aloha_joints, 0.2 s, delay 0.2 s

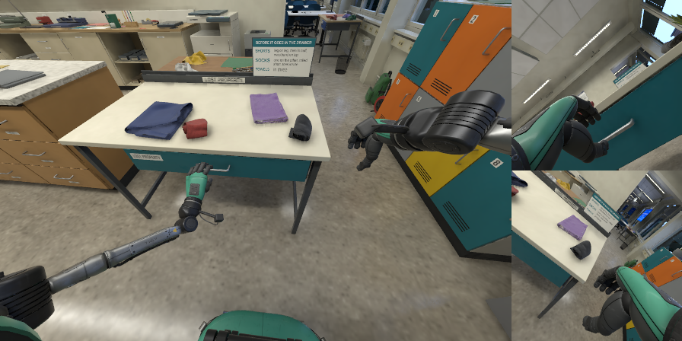R joints 96 72 -83 128 50 -66 61, 529 -217 931, 16 0 -99, 99 4 16, 56, tips 15 11 125, 21 82 125, 4 82 125, -12 83 122, -28 84 109. L joints 32 46 -60 84 -85 -52 138, 614 249 721, 88 0 -47, -47 1 -88, 38, tips 15 -20 124, 21 -73 125, 4 -73 125, -12 -74 122, -27 -76 109. Torso joints 187. Base. Head 6 36. Camera 172 9 1232, 68 8 -73, 10 -100 -2
[0.555, 0.799, -1.055, 1.458, -1.487, -0.902, 2.413, 0.40, 0.015, -0.020, 0.124, 0.021, -0.073, 0.125, 0.004, -0.073, 0.125, -0.012, -0.074, 0.122, -0.027, -0.076, 0.109, 1.677, 1.256, -1.453, 2.227, 0.878, -1.158, 1.069, 0.58, 0.015, 0.011, 0.125, 0.021, 0.082, 0.125, 0.004, 0.082, 0.125, -0.012, 0.083, 0.122, -0.028, 0.084, 0.109, 0.187, 0.000, 0.000, 0.000, 0.099, 0.620]

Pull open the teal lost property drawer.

[0.608, 0.701, -1.092, 1.268, -1.616, -0.960, 2.556, 0.28, 0.016, -0.031, 0.122, 0.021, -0.067, 0.124, 0.004, -0.070, 0.124, -0.012, -0.074, 0.122, -0.027, -0.075, 0.109, 1.677, 1.256, -1.453, 2.227, 0.878, -1.158, 1.069, 0.58, 0.015, 0.011, 0.125, 0.021, 0.082, 0.125, 0.004, 0.082, 0.125, -0.012, 0.083, 0.122, -0.028, 0.084, 0.109, 0.187, 0.000, 0.000, 0.000, 0.097, 0.621]
